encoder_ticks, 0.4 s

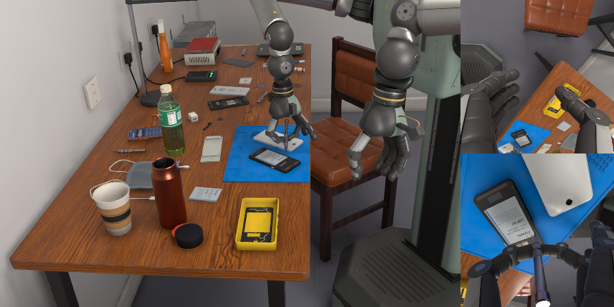R joints 107 41 -117 127 -66 2 -8, 411 -161 59, 0 8 -100, -100 -3 0, 5, tips 0 -13 129, 23 81 144, 0 10 131, -23 81 144. L joints 139 55 -126 125 -76 15 -26, 472 291 216, 18 0 -98, 98 -2 18, 52, tips 0 36 145, 23 -34 146, 0 -34 146, -23 -34 146. Torso joints 628. Base. Camera 1056 971 770, -33 -80 -49, -90 42 -8
3269,2518,722,3496,1299,2070,1951,5,0,-13,129,23,81,144,0,10,131,-23,81,144,3631,2676,613,3473,1188,2220,1755,52,0,36,145,23,-34,146,0,-34,146,-23,-34,146,628,0,0,2048

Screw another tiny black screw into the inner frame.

3237,2509,760,3519,1259,2009,2619,0,0,9,111,23,82,144,0,-23,99,-23,82,144,3631,2676,613,3472,1188,2220,1755,52,0,36,145,23,-34,146,0,-34,147,-23,-34,147,629,0,0,2048
